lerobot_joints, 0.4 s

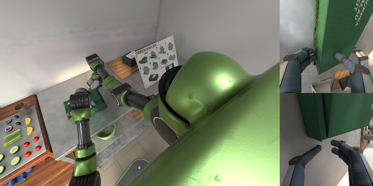R joints 11 48 52 -2 -104 -86, 726 -260 905, 10 61 -79, 24 75 61, 24, tips 0 -21 146, 12 20 146, -12 20 147. L joints -40 25 98 -17 -67 -152, 587 -172 970, 24 -24 -94, 93 -21 29, 46, tips 0 32 145, 12 -31 146, -12 -31 147. Torso joints 585. Base. Head -50 52. Camera 83 -60 1584, 39 -47 -79, -77 -64 0
{"right_j1.pos": 10.7, "right_j2.pos": 48.3, "right_j3.pos": 51.6, "right_j4.pos": -1.9, "right_j5.pos": -104.1, "right_j6.pos": -86.5, "right_grip.pos": 19, "right_thumb_x.pos": 0.0, "right_thumb_y.pos": -21.3, "right_thumb_z.pos": 145.6, "right_index_x.pos": 11.5, "right_index_y.pos": 19.8, "right_index_z.pos": 146.4, "right_middle_x.pos": -11.5, "right_middle_y.pos": 20.3, "right_middle_z.pos": 146.5, "left_j1.pos": -40.2, "left_j2.pos": 25.3, "left_j3.pos": 98.1, "left_j4.pos": -16.8, "left_j5.pos": -67.5, "left_j6.pos": -151.8, "left_grip.pos": 36, "left_thumb_x.pos": 0.0, "left_thumb_y.pos": 32.0, "left_thumb_z.pos": 144.6, "left_index_x.pos": 11.5, "left_index_y.pos": -31.1, "left_index_z.pos": 146.2, "left_middle_x.pos": -11.5, "left_middle_y.pos": -30.8, "left_middle_z.pos": 146.6, "t1.pos": 584.8, "forward.pos": 0.0, "left.pos": 0.0, "turn_left.pos": 0.0, "pan.pos": -49.9, "tilt.pos": 52.0}

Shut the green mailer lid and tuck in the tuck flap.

{"right_j1.pos": 10.7, "right_j2.pos": 48.4, "right_j3.pos": 51.4, "right_j4.pos": -1.9, "right_j5.pos": -104.0, "right_j6.pos": -86.5, "right_grip.pos": 19, "right_thumb_x.pos": 0.0, "right_thumb_y.pos": -21.4, "right_thumb_z.pos": 145.1, "right_index_x.pos": 11.5, "right_index_y.pos": 19.8, "right_index_z.pos": 146.3, "right_middle_x.pos": -11.5, "right_middle_y.pos": 20.5, "right_middle_z.pos": 146.6, "left_j1.pos": -39.2, "left_j2.pos": 25.0, "left_j3.pos": 96.3, "left_j4.pos": -16.4, "left_j5.pos": -71.7, "left_j6.pos": -156.0, "left_grip.pos": 29, "left_thumb_x.pos": 0.0, "left_thumb_y.pos": 26.3, "left_thumb_z.pos": 143.7, "left_index_x.pos": 11.5, "left_index_y.pos": -26.9, "left_index_z.pos": 146.2, "left_middle_x.pos": -11.5, "left_middle_y.pos": -26.3, "left_middle_z.pos": 145.8, "t1.pos": 584.7, "forward.pos": 0.0, "left.pos": -0.2, "turn_left.pos": 0.0, "pan.pos": -49.9, "tilt.pos": 52.0}
